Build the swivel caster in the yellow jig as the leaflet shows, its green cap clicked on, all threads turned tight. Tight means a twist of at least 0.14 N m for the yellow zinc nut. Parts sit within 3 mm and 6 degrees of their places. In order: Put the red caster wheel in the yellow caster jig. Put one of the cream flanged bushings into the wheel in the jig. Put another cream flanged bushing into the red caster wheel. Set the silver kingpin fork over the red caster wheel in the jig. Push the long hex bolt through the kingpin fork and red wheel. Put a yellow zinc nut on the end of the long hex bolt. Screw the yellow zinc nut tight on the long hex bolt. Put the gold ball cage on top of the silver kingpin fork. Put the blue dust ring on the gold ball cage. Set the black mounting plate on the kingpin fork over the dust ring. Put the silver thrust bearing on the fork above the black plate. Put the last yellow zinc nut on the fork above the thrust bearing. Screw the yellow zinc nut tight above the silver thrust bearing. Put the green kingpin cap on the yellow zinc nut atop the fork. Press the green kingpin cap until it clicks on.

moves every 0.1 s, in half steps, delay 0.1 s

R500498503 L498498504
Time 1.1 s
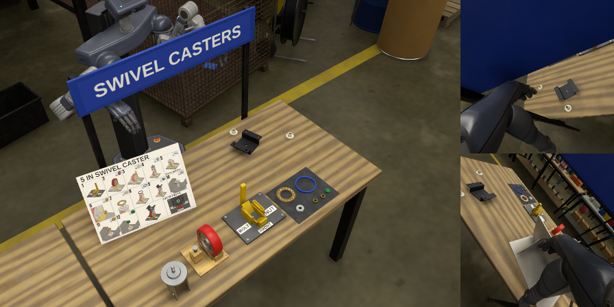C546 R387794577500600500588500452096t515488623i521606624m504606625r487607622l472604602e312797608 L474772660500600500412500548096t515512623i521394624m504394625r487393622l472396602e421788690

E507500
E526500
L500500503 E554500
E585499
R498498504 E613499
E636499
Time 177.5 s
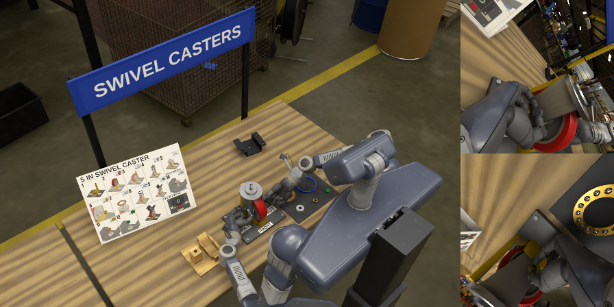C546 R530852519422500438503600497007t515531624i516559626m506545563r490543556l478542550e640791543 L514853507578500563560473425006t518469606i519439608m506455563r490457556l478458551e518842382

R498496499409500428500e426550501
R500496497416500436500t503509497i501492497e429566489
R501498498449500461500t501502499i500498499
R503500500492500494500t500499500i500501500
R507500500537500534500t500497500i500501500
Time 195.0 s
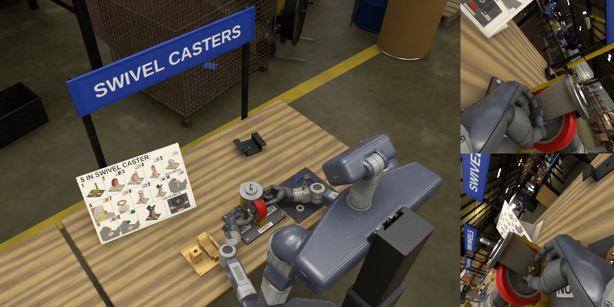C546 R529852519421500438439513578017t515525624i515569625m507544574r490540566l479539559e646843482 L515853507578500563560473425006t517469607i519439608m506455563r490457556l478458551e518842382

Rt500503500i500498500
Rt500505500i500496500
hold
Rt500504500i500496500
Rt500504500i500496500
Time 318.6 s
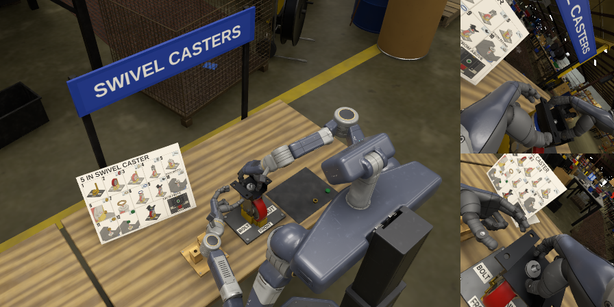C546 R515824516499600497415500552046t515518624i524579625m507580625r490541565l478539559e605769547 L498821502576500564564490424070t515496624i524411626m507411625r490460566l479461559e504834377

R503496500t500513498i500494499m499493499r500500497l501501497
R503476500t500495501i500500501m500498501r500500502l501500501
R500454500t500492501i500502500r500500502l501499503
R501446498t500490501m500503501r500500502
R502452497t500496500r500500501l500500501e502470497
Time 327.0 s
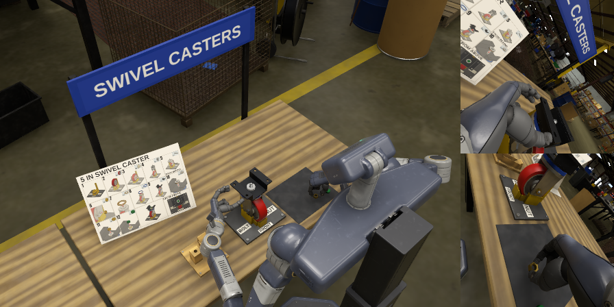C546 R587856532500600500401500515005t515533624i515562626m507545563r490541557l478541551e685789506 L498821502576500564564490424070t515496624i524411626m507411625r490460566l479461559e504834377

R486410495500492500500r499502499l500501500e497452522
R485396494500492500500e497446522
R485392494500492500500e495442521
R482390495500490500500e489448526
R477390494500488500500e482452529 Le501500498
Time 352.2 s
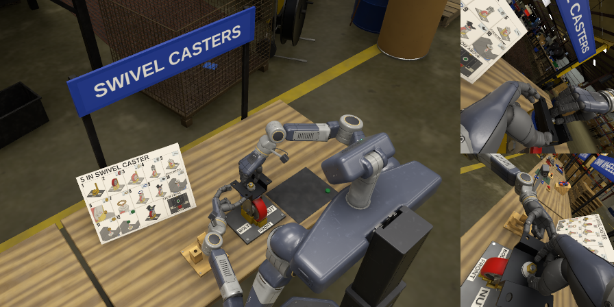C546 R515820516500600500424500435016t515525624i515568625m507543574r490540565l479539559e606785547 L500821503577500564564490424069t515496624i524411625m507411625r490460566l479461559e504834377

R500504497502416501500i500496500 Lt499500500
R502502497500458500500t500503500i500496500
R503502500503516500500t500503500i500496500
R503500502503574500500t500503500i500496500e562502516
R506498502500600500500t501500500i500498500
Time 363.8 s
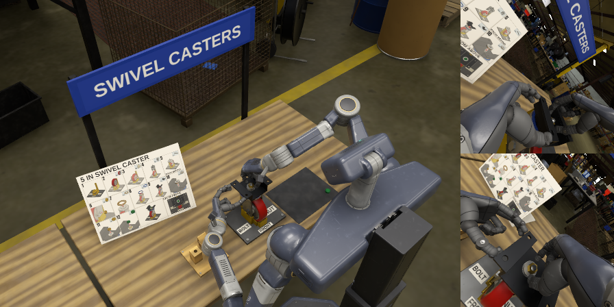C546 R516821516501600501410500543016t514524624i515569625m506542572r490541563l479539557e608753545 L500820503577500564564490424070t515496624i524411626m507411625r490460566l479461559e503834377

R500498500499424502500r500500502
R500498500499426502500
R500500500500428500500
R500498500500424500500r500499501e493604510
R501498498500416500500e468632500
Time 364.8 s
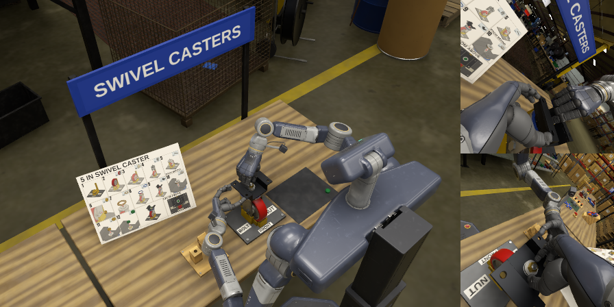C546 R515821516500600500459500409016t515525624i516569625m506543574r490540566l479539559e597786544 L500821503577500564564490424070t515496624i524411626m507411625r490460566l479461559e504834377

hold
hold
R503500500
hold
Rt500504500i499495500
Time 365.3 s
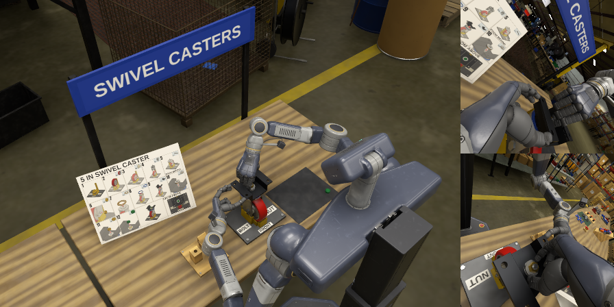C546 R515821516500600500463500407016t515525624i516569625m506543574r490540566l479539559e596786544 L500820503577500564564490423070t515496624i524411626m507411625r490460566l479461559e504834377

hold
Ri500495500
Rt501503500i501494500
Rt500503501i500499500
hold
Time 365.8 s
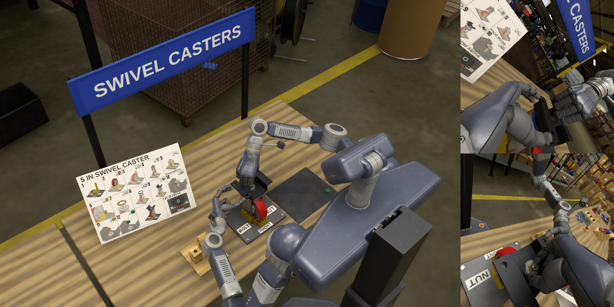C546 R515821516500600500463500407009t515530624i515564626m506543574r490540566l479539559e596786544 L500820503577500564564490423070t515496624i524411626m507411625r490460566l479461559e504834377

Rt500504500
Rt500506500
Rt500502499i500497499
Rt500506498i501492498r500500499
Rt501510496i502487496m500500497r500500497l501501498
Rt501513496i502485496
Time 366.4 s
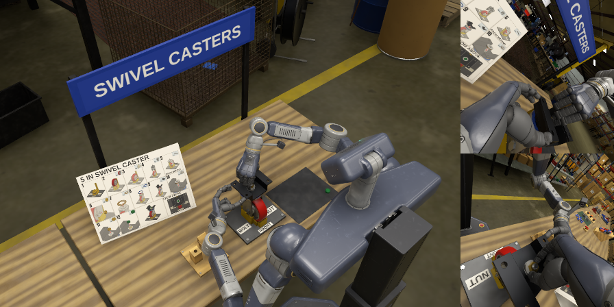C546 R515822516500600500463500407006t515532624i515563625m506543573r490540565l479539559e596786544 L500820503577500564564490423070t515496624i524411626m507411625r490460566l479461559e504834377

R503500500500518500500m500500497r500500497l501501497e515496506
R500500500500556500500t502513496m500500497r500500497
R500502500500584500500m500500497l500500498
R503502500500594500500m500500497r500500497l500500498e566490514
R503502500502592501500
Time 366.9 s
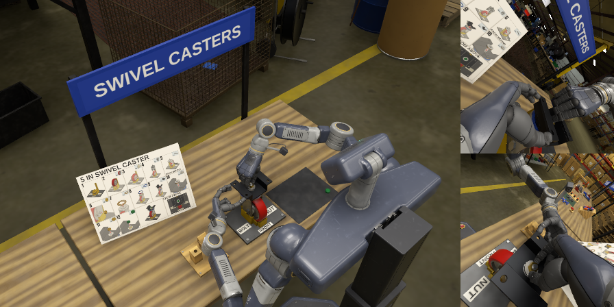C546 R515822516501600500426501433006t515532624i515562626m507544569r490540561l479540555e608785547 L500820503577500564564490423070t515496624i524411626m507411625r490460566l479461559e503834377

R501502498502588501500m500500497r500501497l500501498
R501502498499584502500e515486503
R501502498499586502500i502488496m500500497r500501498l500501498e492522497
R503502500500590500500e466520493
R501502498500594500500m500501498r500501498l500501498
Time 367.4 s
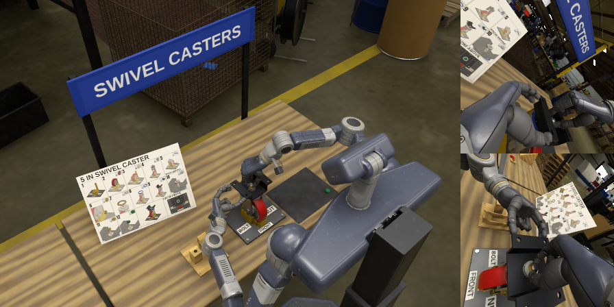C546 R516822516500600500401500510006t514531624i515561625m507544565r490541558l478541552e610784548 L500820503577500564564490423070t515496624i524411626m507411625r490460566l479461559e503834378

R501502498500588500500t501511497i501491497r500501499 Lt499500500
R501500498500556500500t501504499i500497499m500500501r499500500l500500501
R500498500501520498500t501499500i500501500r500499501
Rt501498500i500502500
Rt501497500i500504500
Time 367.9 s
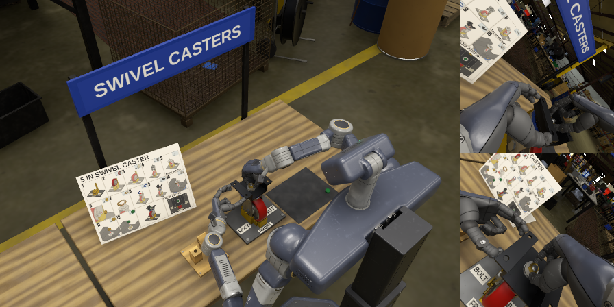C546 R515822516500600500418500557009t513529625i515562625m507544565r490541557l478541552e601782546 L500820503577500564564490423070t515496624i524411626m507411625r490460566l479461559e503834378

Rt501497500i500505500
Rt501496500i499506500m500500502r500500503l500500502
Rm500500504l501497503
Rm500501503
Rt500495501i500507502m500500502r500500502l501498502
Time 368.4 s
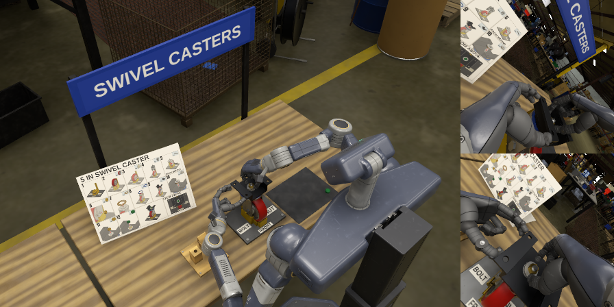C546 R515822516500600500418500557017t514525625i515569625m507544568r490540560l478540555e601782546 L500820503577500564564490423070t515496624i524411626m507411625r490460566l479461559e503834377

Rt500484502i500518502m500500502
Rt501473501i500529500m500499504r500500502l500500501
Rt501469498i501528497m499500505r500500502l500500502
Rt501478496i501519496l500501503
Rt500488497r500500502
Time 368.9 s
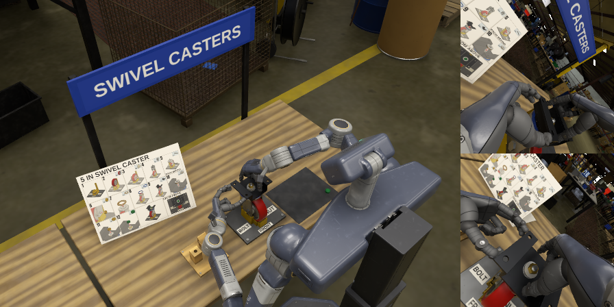C546 R515822516500600500418500557062t515495625i515601625m506544573r490540563l479539557e601782546 L500820503577500564564490423070t515496624i524411626m507411625r490460566l479461559e503834377

Rm500500501r500500502l500500502
hold
Rr500500502
Rt500505501i500495501
Rt500512501i500488501
Rt500512501i500488501
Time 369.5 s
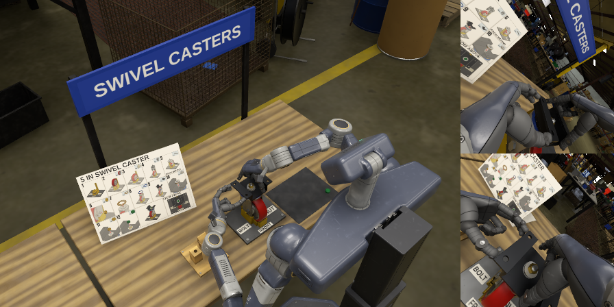C546 R515822516500600500418500557063t515493624i515598626m506544574r490540566l478539560e601782546 L500820503577500564564490423070t515496624i524411626m507411625r490460566l479461559e503834377

Rt500512499i500492499
Rt500511493i500491490
Rt500510493i499493493
Rt500509500i500493501m500500499r500500499l501501499
Rt500498501i500501498m500499500r499500500l501500500
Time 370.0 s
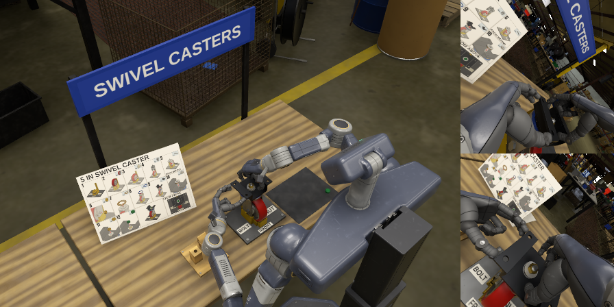C546 R515822516500600500418500557039t515510619i515584620m506544574r490540566l479539560e601782546 L500820503577500564564490423070t515496624i524411626m507411625r490460566l479461559e503834377

Rt500500494i500499494m500499500
Rt500504497i500496499r500500499l500500499
Rt500515496i501487500m500500497r500500497l500500498
Rt499501498i500500499m500501500r501500500l500501500
Rt500504498i501496495m500501499r500500499l500500499
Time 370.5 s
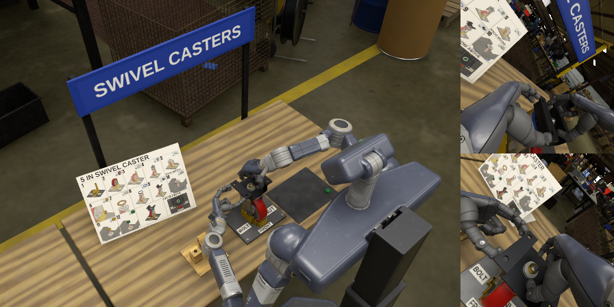C546 R515822516500600500418500557025t515519616i516575618m506543573r490540564l479539558e601782546 L500820503577500564564490423070t515496624i524411626m507411625r490460566l479461559e503834377

Rt501506498i501493495m500500497r500501498l500500498
Rt500496500i500503500m500500501r500500501l500500501
Rt500500499i500501500m500500499r499500500l501500500
Rt500495492i500506493m500500503r500500503l500500502
Rt501505491i501495492
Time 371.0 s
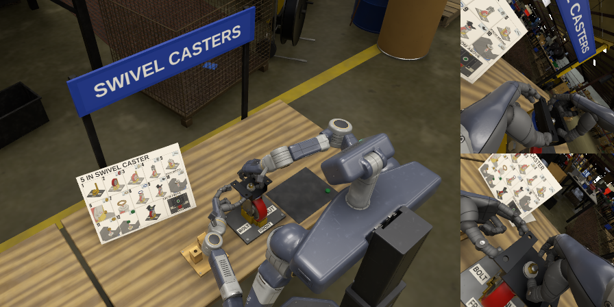C546 R515822516500600500418500557028t515517613i516576614m506544572r490540565l479539559e601782546 L500820503577500564564490423070t515496624i524411626m507411625r490460566l479461559e503834377

Rt502506493i501495494
Rt499499500i499500500r500500499
Rt501507497i501493497m500500497r500500497l501500498
Rt500499499i500498499m501500500r499500500l501500500
Rt500505497i501492497m500500499r500500499l500500499
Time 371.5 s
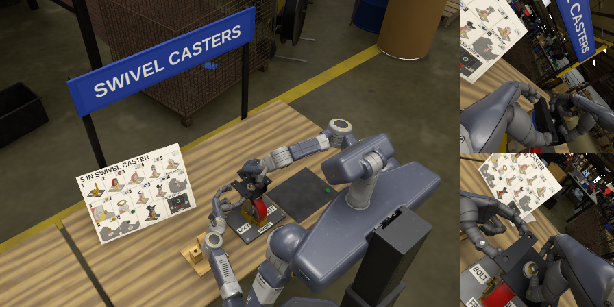C546 R515822516500600500418500557018t517524606i517569606m506543572r490540564l479539558e601782546 L500820503577500564564490423070t515496624i524411626m507411625r490460566l479461559e503834377

Rt500499500i500502501m500500502r500500502l500500501
R503500500500498500500t500502500i500498500m499500500r500500501
R503502500500484500500t501505499i501495499m500500498r500500498l500500498
R504506498500468500500t500500501i500499500m500500501r500500501l500500501
R503508500500458500500t500504500i500496500m500500499r500500499l500500499e537508506
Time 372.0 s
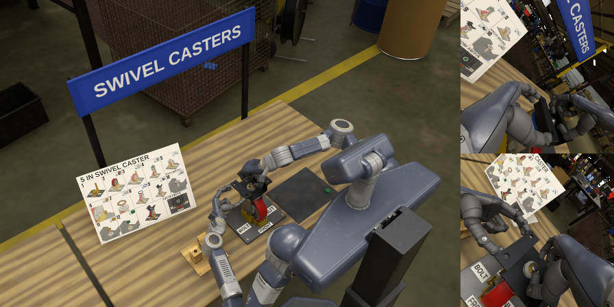C546 R516822516500600500412500547013t517526605i518565606m506543572r490540564l478539558e604784547 L500820503577500564564490423070t515496624i524411626m507411625r490460566l479461559e503834377

R504510501500458500500t500499501i499503501m500500502r500500502l501500502e534508504
R503514500499470502500i499502501e528514502
R501516498499484502500t501503501i501496501
R503510500i501496501 Lt501500500
Rt501504500i501495500
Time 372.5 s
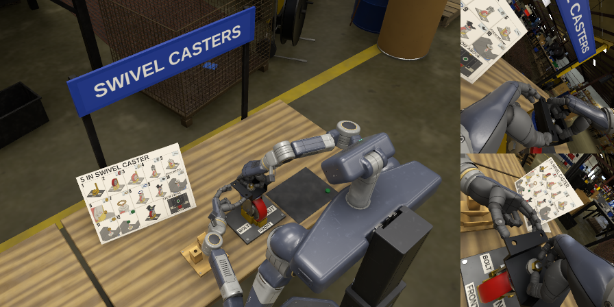C546 R516826517500600500403500525010t517528607i518564608m506543574r490540566l479539560e610786547 L500821503577500564564490423070t515496624i524411626m507411625r490460566l479461559e504834378

R501500498500500500500t500504500i500495500
Ri500495500
Rt500498500i500499500
Rt501504497i501495497m500500498r500500498l500500498
Rt501511494i502490494m500500497r500500497
R504500498500504500500t501515493i502487492m500500497l500500497
R504498498500516500500m500500497r500500497l501500497
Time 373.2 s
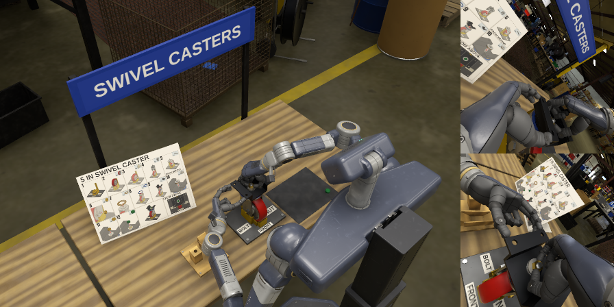C546 R516826517500600500403500526006t518531606i518561607m506543571r490540564l479539558e610786547 L500821503577500564564490424070t515496624i524411626m507411625r490460566l479461559e504834378

R504498498500528500500t501515493i503485492m500500497r500500497
R504498498500534500500m500500497r500500497l501501498
R504498498500534500500m500500497r500500497l500500498
R502498497500534500500m500500497l500500498e469490495
R502498497500534500500m500500497r500501497l500500498
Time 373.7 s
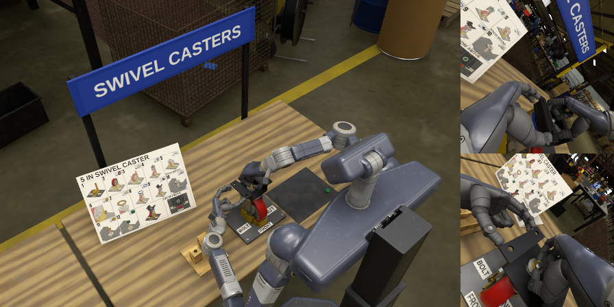C546 R516826517500600500414500551005t518532606i519561608m506543567r490540560l479540554e604785546 L500821503577500564564490423070t515496624i524411626m507411625r490460566l479461559e504834377

R502498497500534500500
R502498497501530498500m500501497r500501498l500501498
R502498497501518498500
Rr499501498
hold
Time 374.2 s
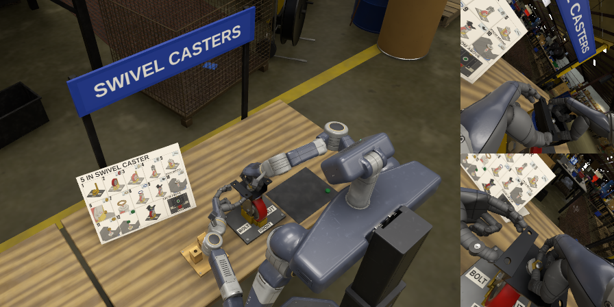C546 R516826517500600501429499570006t517532607i519561608m506544563r490541557l479541552e598785545 L500820503577500564564490423070t515496624i524411626m507411625r490460566l479461559e504834377

Rm500501499r499501499l500501499
Rt501510495i501489494r500501500
Rt500503499i500496499m500500501r501500500l500500501
Rt500499500i500501500m500499501r500499500l500499501
Rt500497500i500502500r500499500
Rt500496501i500503500
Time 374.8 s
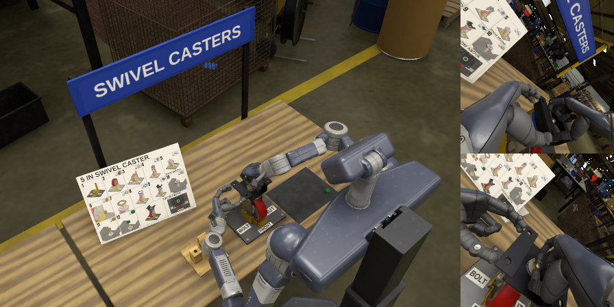C546 R516826516500600501428500570008t517531607i519563608m506544563r490541556l478541552e598785545 L500820503577500564564490423070t515496624i524411626m507411625r490460566l479461559e504834377

Rt500495500i500505499r500500501
Rt500496500i499506500m500499505r500500503l501500502
Rt500497499m500499507r500499503l501499505
Ri499502500m500500508r500499507
Ri499500500m500500506
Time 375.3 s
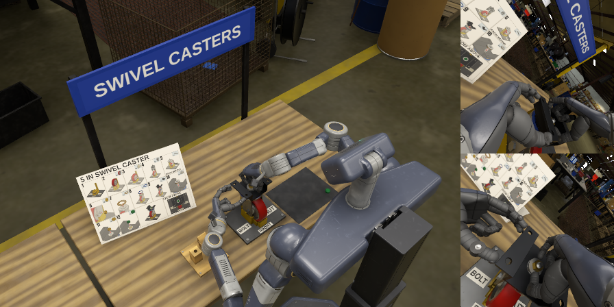C546 R516826516500600501428500570016t517525607i518569608m506543569r490541560l478540555e598785545 L500820503577500564564490424070t515496624i524411626m507411625r490460566l479461559e504834377

Rl500500502
R503496500m500500502r500500502l500500502
R503492500r500500502
R503488500
R501488498l501500501
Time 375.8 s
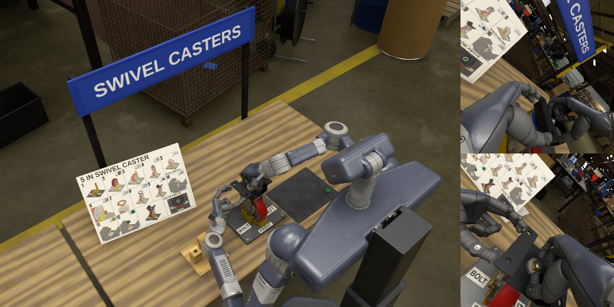C546 R516825516500600501429500570016t517525606i517569608m506543574r490540565l478539558e598784545 L500820503577500564564490423070t515496624i524411626m507411625r490460566l479461559e504834377

hold
hold
hold
R502500501497508500500
R503502502497516500500e490494498
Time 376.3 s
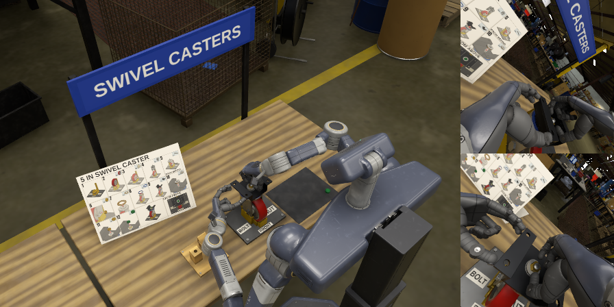C546 R516824516500600500430500572016t517525606i517569608m506543574r490540566l479539559e597784545 L500820503577500564564490423070t515496624i524411626m507411625r490460566l479461559e504834378

R503508500499514502500
R501512498
R503508500
hold
R503500500
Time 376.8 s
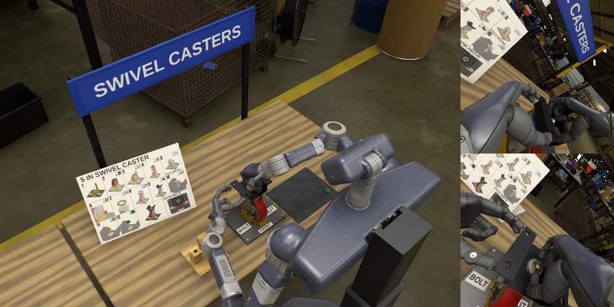C546 R516826516500600500435500576016t517525606i517569608m506543574r490540566l479539559e596784544 L500820503577500564564490424070t515496624i524411626m507411625r490460566l479461559e503834377

Rt500504500i500496500
Rt500505500i500495500 Lt499500500
Ri500495500
Rt500503500i501495500
Ri501495500
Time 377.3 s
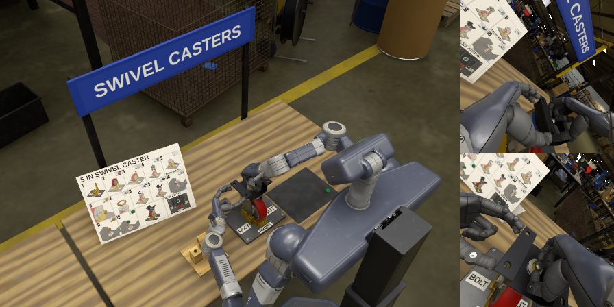C546 R516826516500600500435500576009t517529606i518563608m506543574r490540566l479539559e596784544 L500820503577500564564490423070t515496624i524411626m507411625r490460566l479461559e503834377

Rt500497500i501495500
Rt500498500i500499500
Rt501505498i501495497m500500499r500500499l500500499
Rt501512495i502490493m500500497r500500497l500500497
Rt501513495i502488493
